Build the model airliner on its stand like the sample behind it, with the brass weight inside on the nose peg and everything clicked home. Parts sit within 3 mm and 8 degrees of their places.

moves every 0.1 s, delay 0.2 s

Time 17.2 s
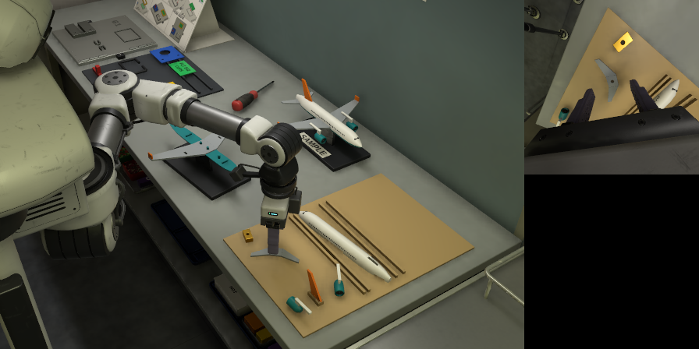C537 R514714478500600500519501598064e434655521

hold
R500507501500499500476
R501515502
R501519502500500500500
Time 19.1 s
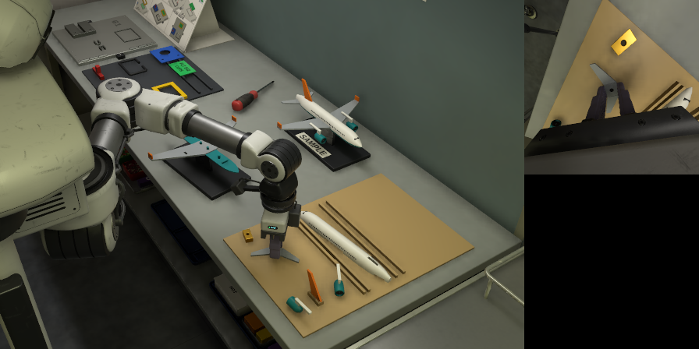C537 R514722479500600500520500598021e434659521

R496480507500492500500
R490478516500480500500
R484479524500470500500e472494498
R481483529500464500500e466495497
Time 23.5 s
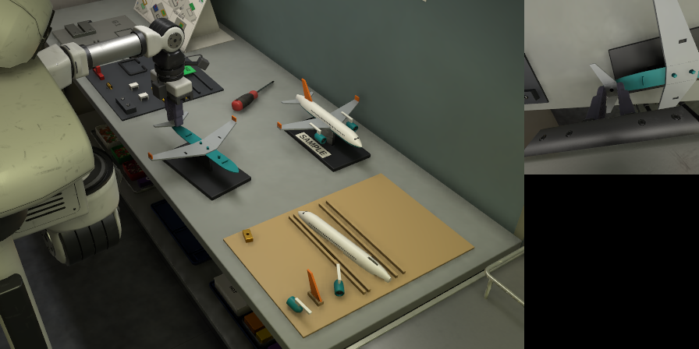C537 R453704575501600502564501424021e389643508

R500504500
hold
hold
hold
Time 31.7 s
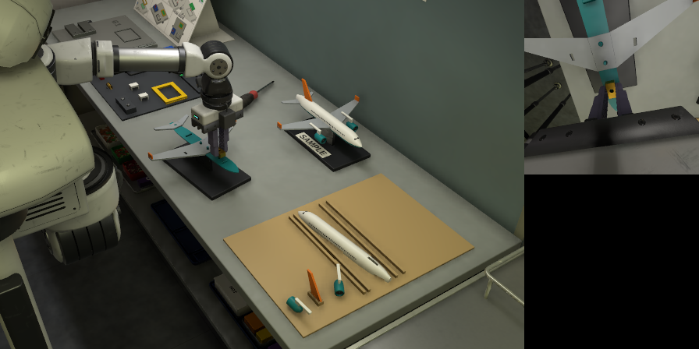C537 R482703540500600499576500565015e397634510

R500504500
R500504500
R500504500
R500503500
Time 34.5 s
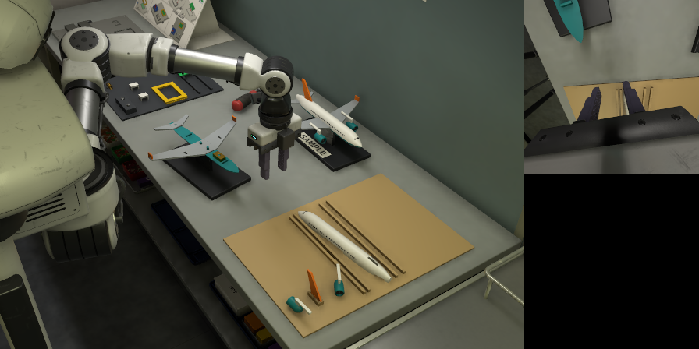C537 R518700512500600500577500563039e430630516

R543514468
R538516472
R527517479
R516518488
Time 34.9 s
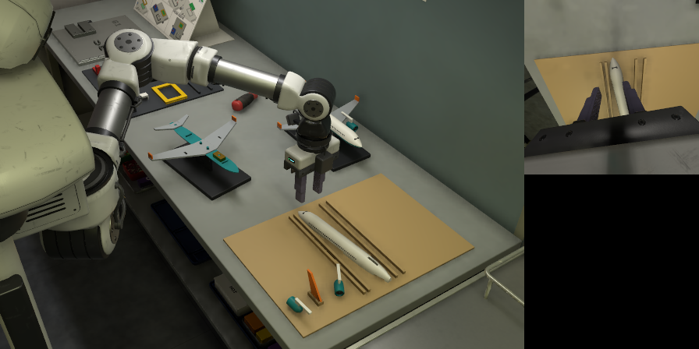C537 R535705499500600500578500563039e450633516

R506515495
R502508498
hold
hold
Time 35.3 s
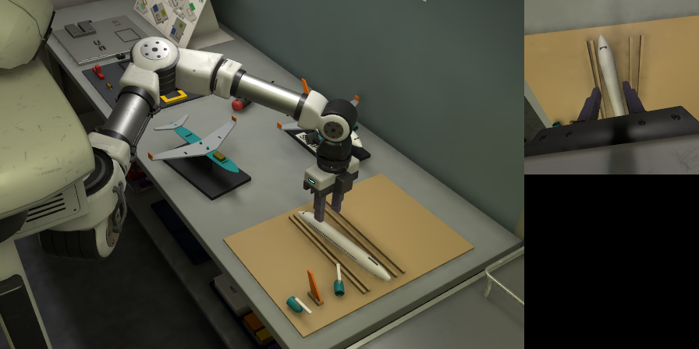C537 R541711494500600500578500563039e455635515

hold
R500508500500501500497
R500515500
R499520500
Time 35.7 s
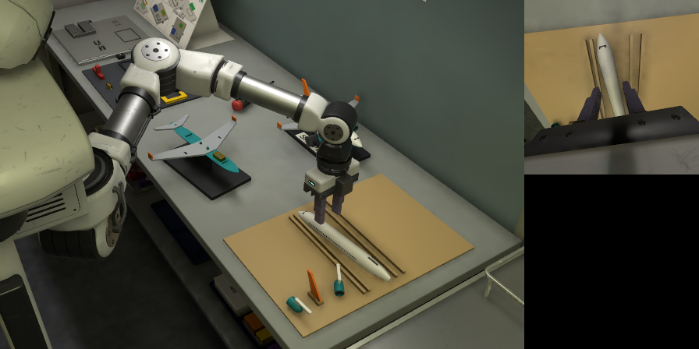C537 R541712494500600500578500563039e455636516

R500517500
R500513500
R500508500
R502503501500501500500
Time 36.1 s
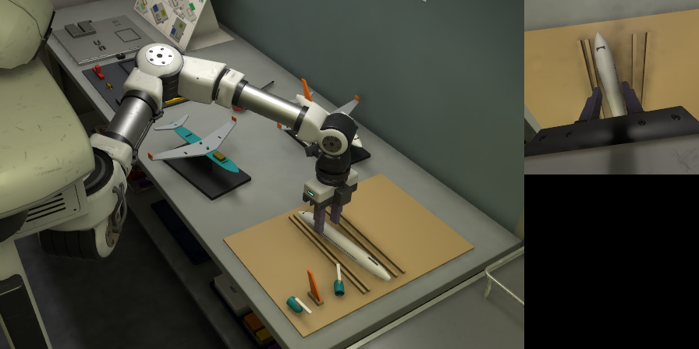C537 R541719494500600500578500562036e456639516

R504501503
R505500504500502500500
R504500503
R503500502
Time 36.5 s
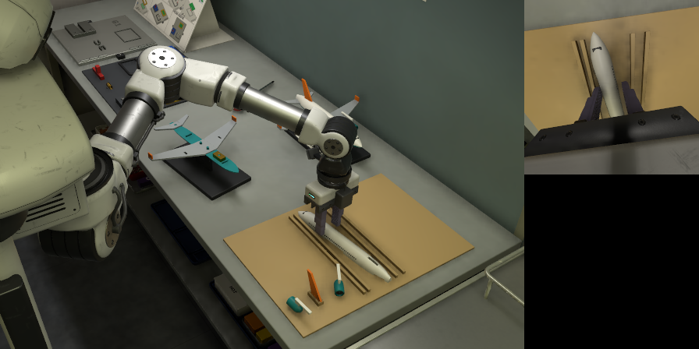C537 R542720495500600500579500561036e457640516

hold
R500500500
R498500499
R498500499
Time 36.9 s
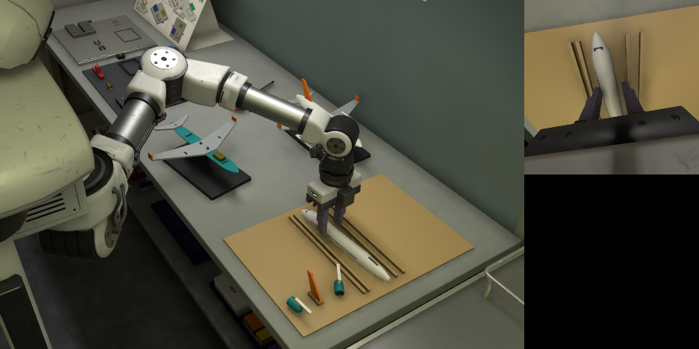C537 R543720495500600500580500561036e458640516

R498500499500501500500
hold
R500500500
hold
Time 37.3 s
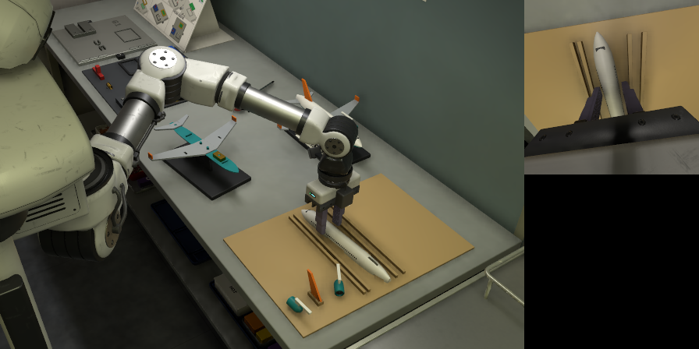C537 R542720495500600500580500560036e457640516

R500501500
R499504499500501500500
R499506499500502500500
R499506500
R500504500
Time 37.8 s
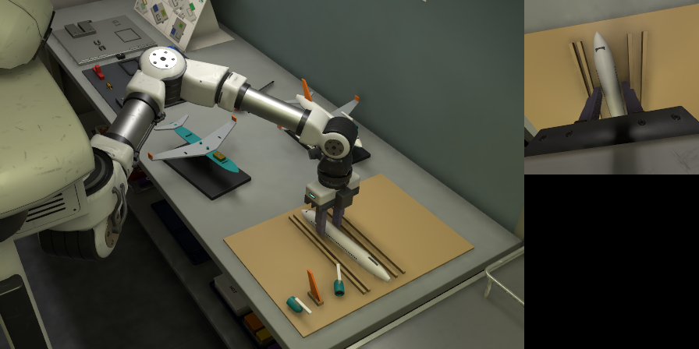C537 R542721495500600500581500559036e457641516

hold
hold
hold
R500500500500500500464
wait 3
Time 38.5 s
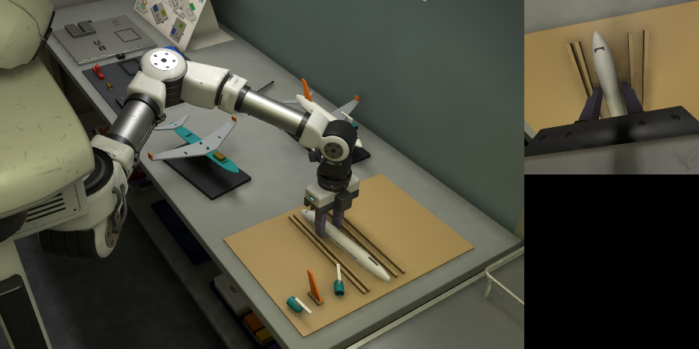C537 R542722495500600500581500558036e457641516

hold
hold
R500495500e498501501
R500487500
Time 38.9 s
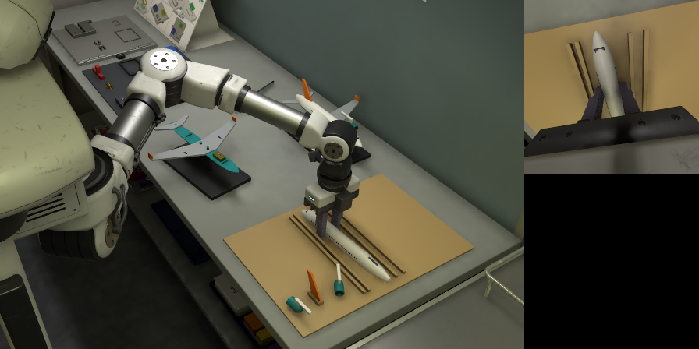C537 R542722495500600500581500558030e457641516

R497481503500504500500
R491479507500513500500
R483480513500523500500
R477481517499531500500
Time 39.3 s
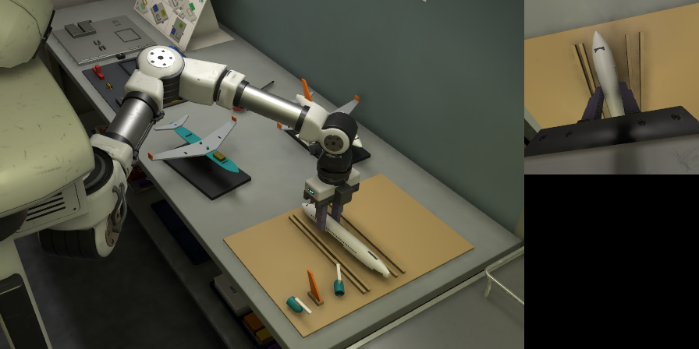C537 R541716496500600500585500552030e455639517

R473483520499536500500
R472485521500539499500
R472487521500539499500
R472488521500539500500
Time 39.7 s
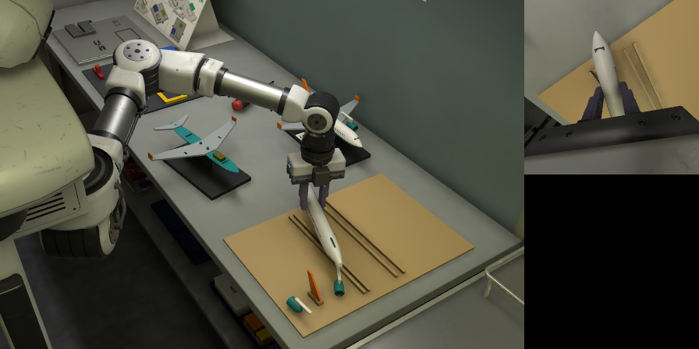C537 R531709503500600500600500508030e442637518

R471489522499539500500
R471490521499540500500
R472490521500540500500
R472490521500539500500
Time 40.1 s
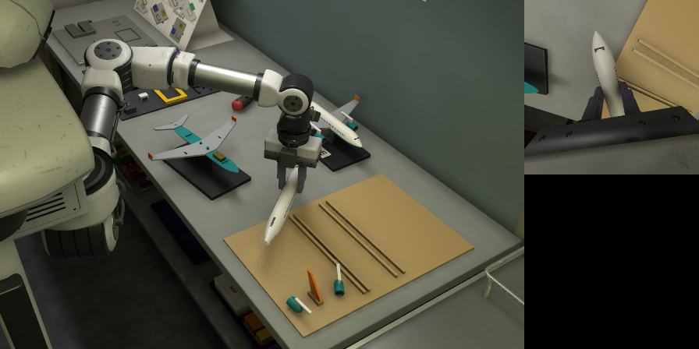C537 R519704512501600500589499455030e429638519

R472491521500539500500
R472492521500539500500
R472492521500540500500e475510497
R472492521500540500500
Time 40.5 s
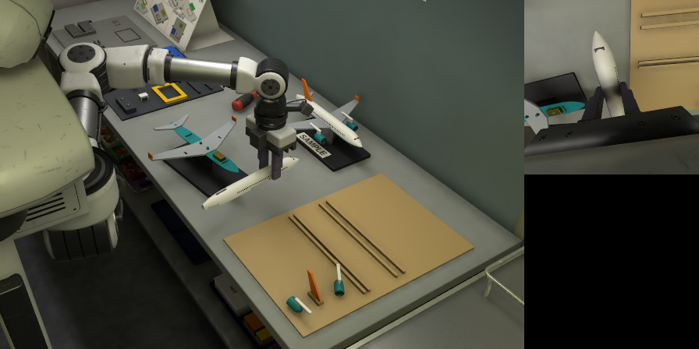C537 R508701521500600500553500415030e417639518

R472493521499540500500
R472494521500539500500
R472494521500539500500
R471494522500539500500
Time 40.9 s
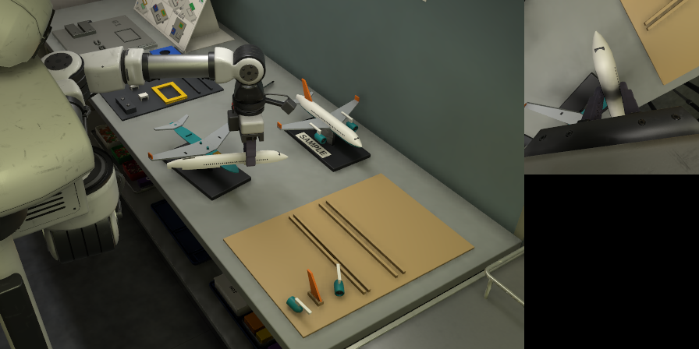C537 R497698530501600500501500400030e407643516

R472496522500539500500
R473498521500538500500
R475500518500535500500
R479502516500530500500
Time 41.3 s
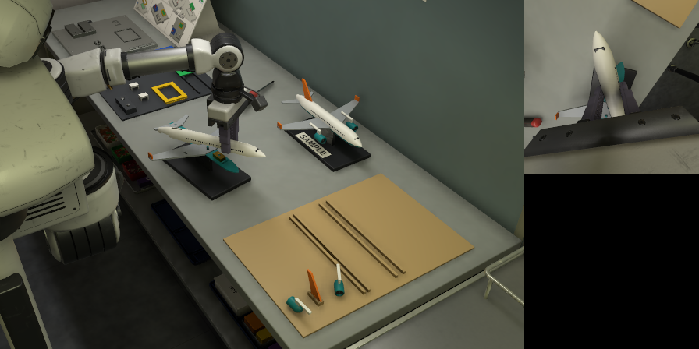C537 R486696538501600500449500414030e398646513

R485507511500522500500
R491513507500513501500
R496513503
hold
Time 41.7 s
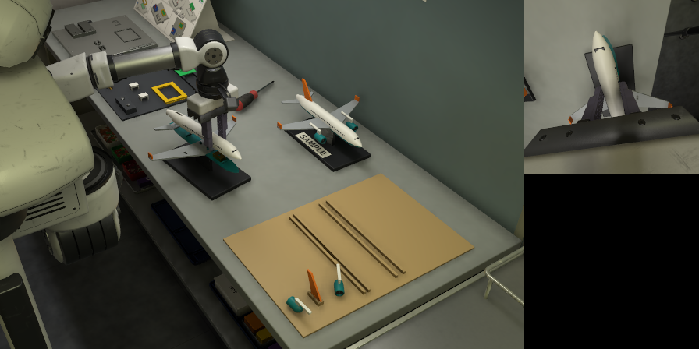C537 R479699543500600500425500434030e394649512

hold
hold
R500500500500501500500
hold
R500501500500500499500
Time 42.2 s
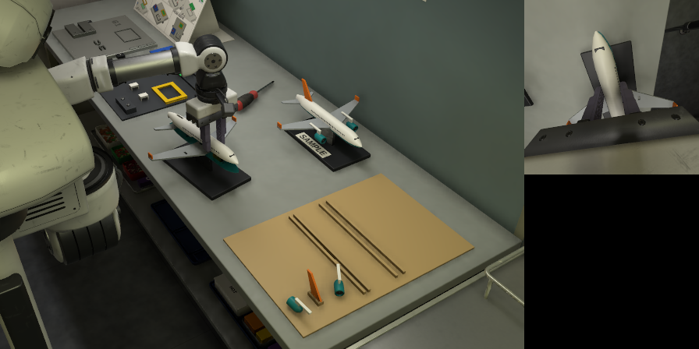C537 R479700544500600500424500435030e394650512

R501502499501500498500
R501504499
R501506499
R500507500
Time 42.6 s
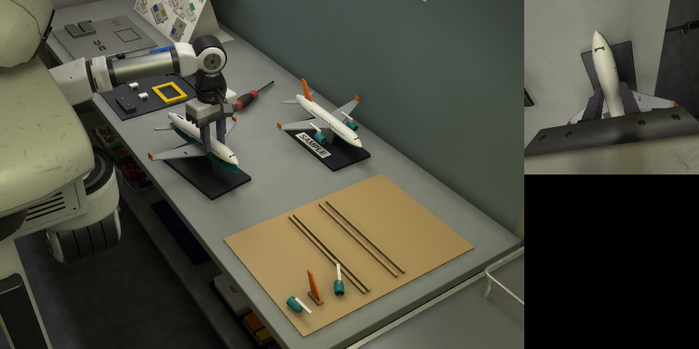C537 R479701543501600501423501436030e393651511

R500506500
R500505500
R500504500
R500503500
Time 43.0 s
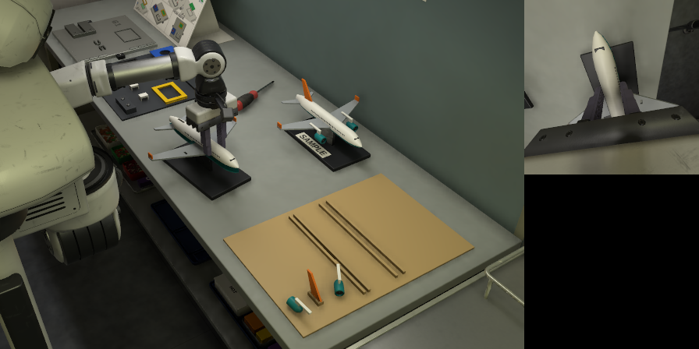C537 R479704543502600501423502436030e393652512

R499502500
hold
R499501500
R500501500
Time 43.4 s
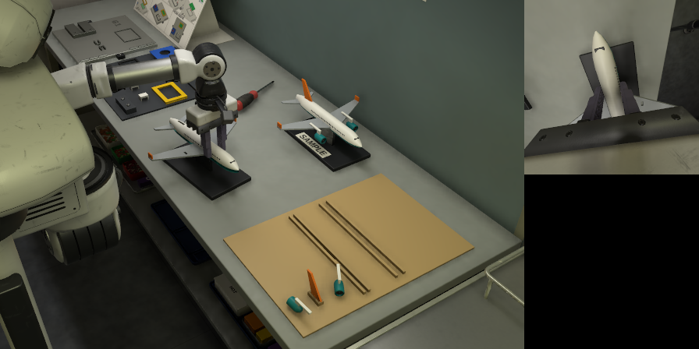C537 R479705543501600501423501436030e393652511

R501502500
R500502500
hold
R500501500
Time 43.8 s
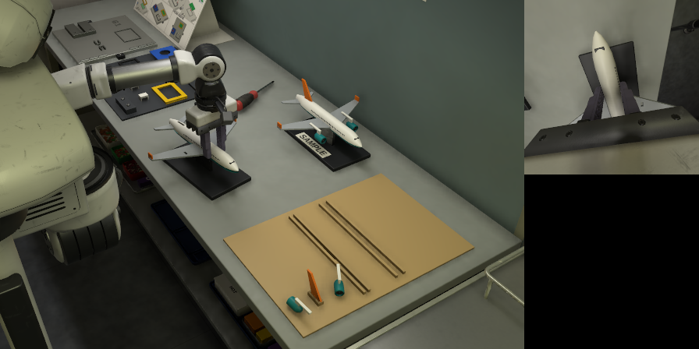C537 R479705543501600501424502436030e393652512

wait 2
R500502500
R500504500
R500506500
R500509500
R500511500
R500512500
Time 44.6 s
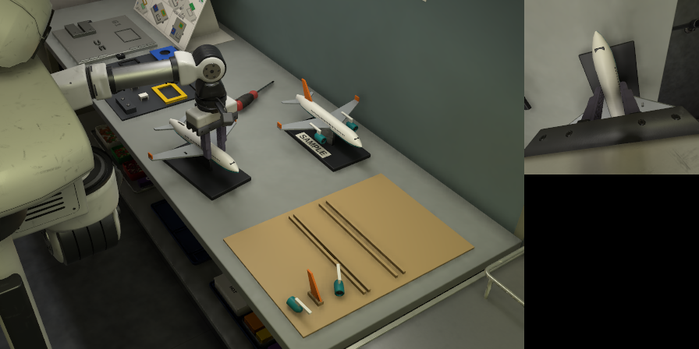C537 R479706543501600501424502436030e393653512

R500512500
R500513500
R500510500
R500508500
R500505500
R500502500
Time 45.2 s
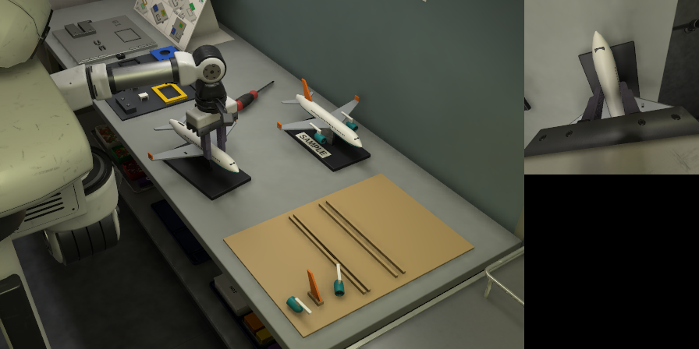C537 R479706543501600501424502436030e393653512

R500500500
R500499500
hold
R500499500499500500500
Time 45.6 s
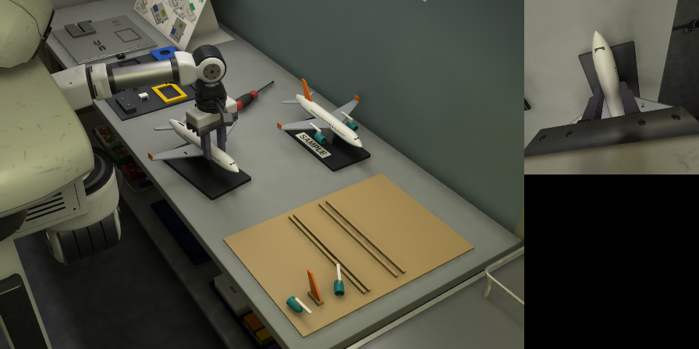C537 R479706543502600501424502436030e393653511

hold
hold
R500499500500500500514
hold
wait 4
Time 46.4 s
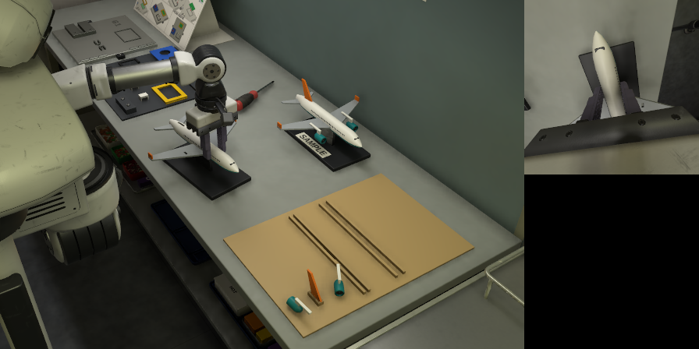C537 R479705543502600501424502435044e393652512

R500495500
R500485500
R502479496
R504480490
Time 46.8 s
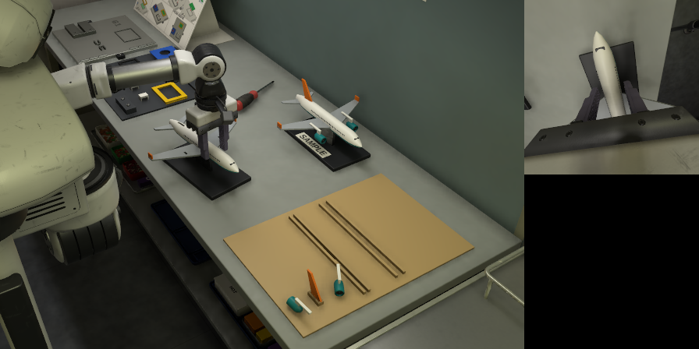C537 R479703543502600501424502435044e393651511

R510485478
R516490465500501500500
R521494454
R523497449500501500500
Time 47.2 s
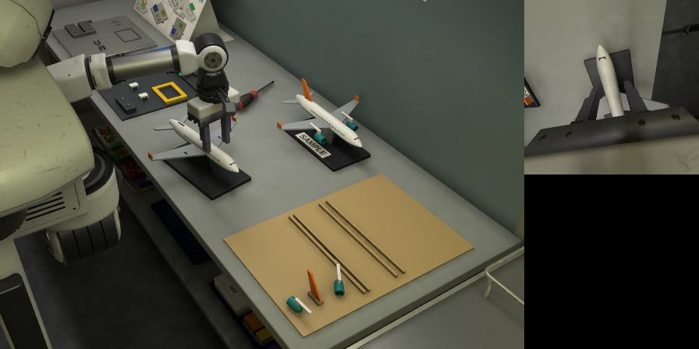C537 R482696535502600501423502436044e394647512

R524499447499501501500
R524500446e521498509
R524501446499501500500
R524502446500501500500
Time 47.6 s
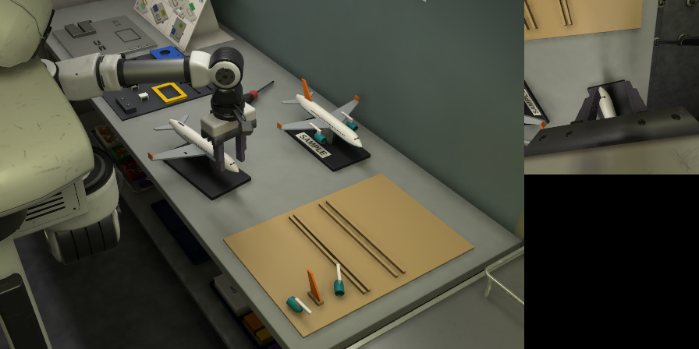C537 R492696514501600501423501437044e401645514

R524503447500501500500
R524503447500501500500
R524504447499502500500
R524504447
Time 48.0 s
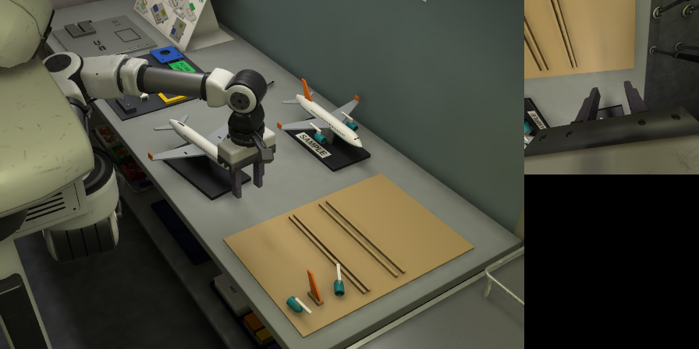C537 R501697492501600501422501438044e414643518

R524505447
R524506447500501500500
R524507447
R524507447500501500500
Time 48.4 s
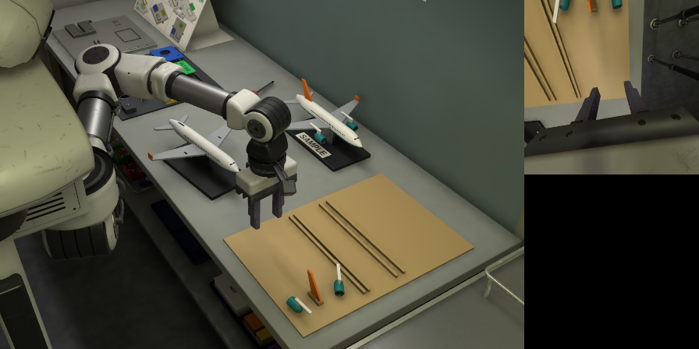C537 R511699471501600500421501439044e434640519

R524508448499501500500
R523510449499501500500
R521511453500501500500
R518512459500501500500
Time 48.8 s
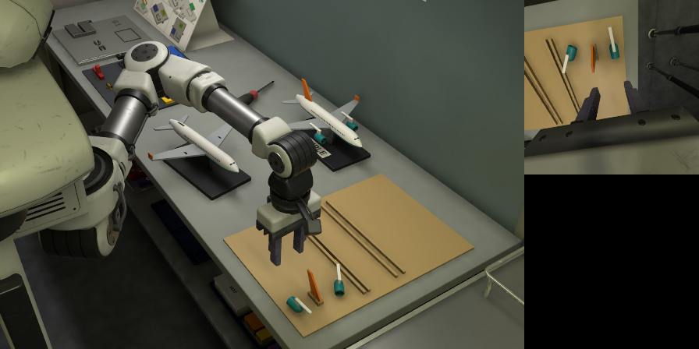C537 R520702449500600500420500440044e458638515

R514513471
R508516483
R503513493
R500507498
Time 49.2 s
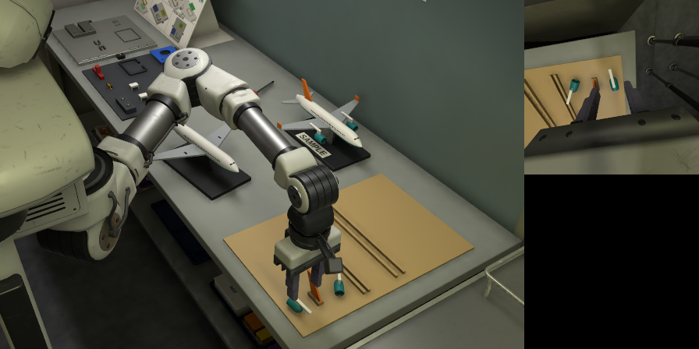C537 R526708436500600500419500441044e473639510

R500502500
hold
hold
R501506499500500500480
R501511499
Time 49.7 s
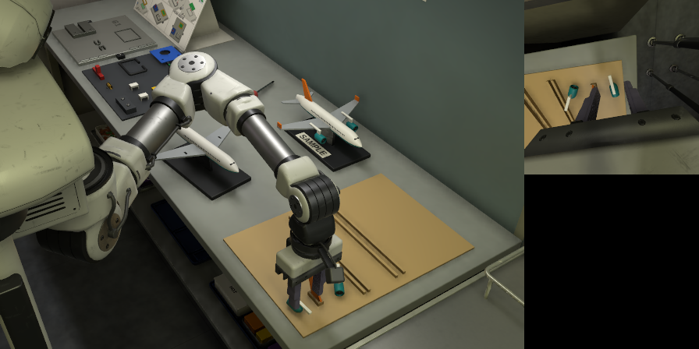C537 R526710436500600500419500441044e474640510

R501515499
R500513500
R500510500
R500506500
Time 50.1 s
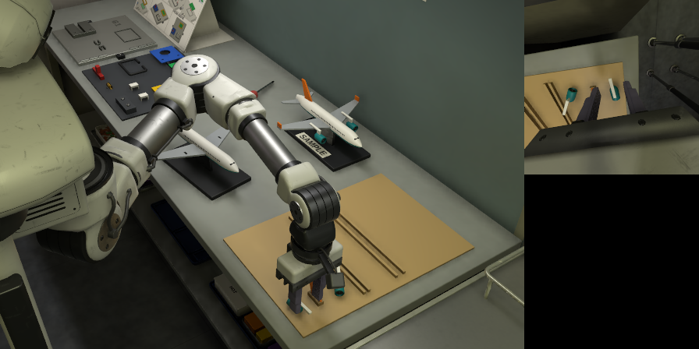C537 R526714436500600500419500441027e475642509

hold
hold
R500501500
hold
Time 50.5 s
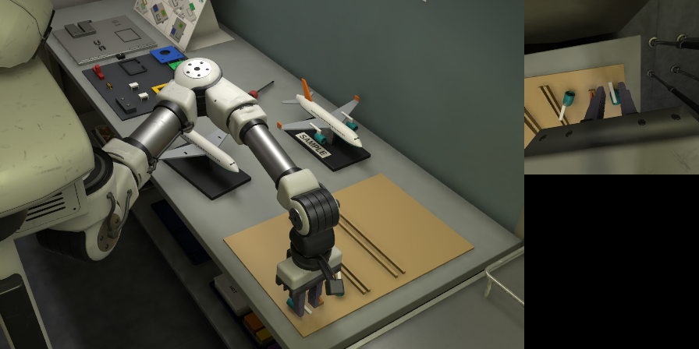C537 R526716436500600500419500441024e475643509

hold
hold
R500499500500500500476
hold
R500500500
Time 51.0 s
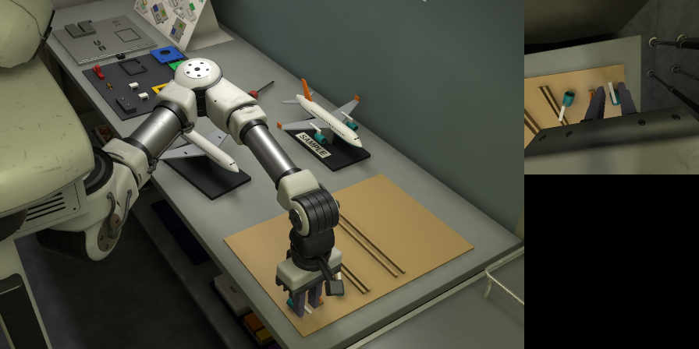C537 R526716436500600500419500441024e475643509

hold
hold
hold
R500498500
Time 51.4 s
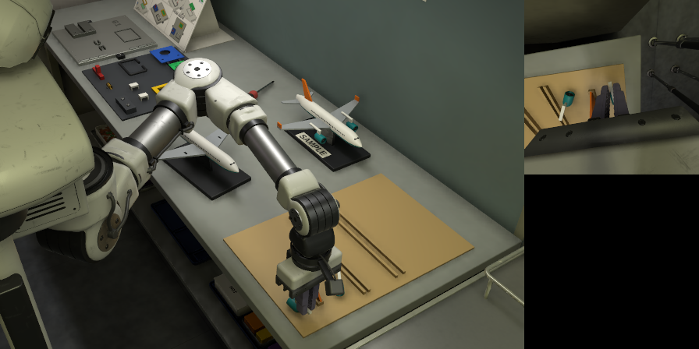C537 R526716436500600500419500441005e475643509

R500491500500499500500
R499483503500497500500
R494476515500489500500
R489474529500479500500
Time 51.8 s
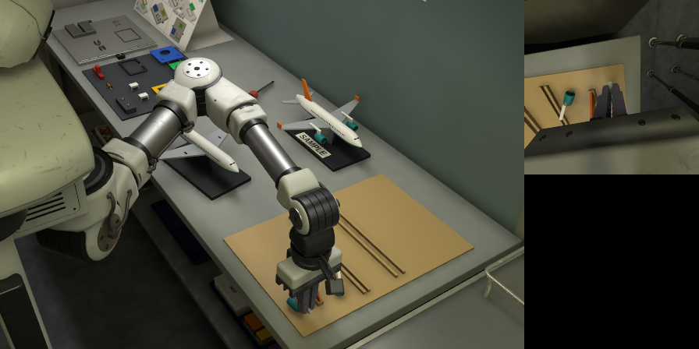C537 R526714436500600500420500440005e474641510

R485476541500469500500e453488515
R483480547500464500500
R482484549500463501500
R481487550500462501500
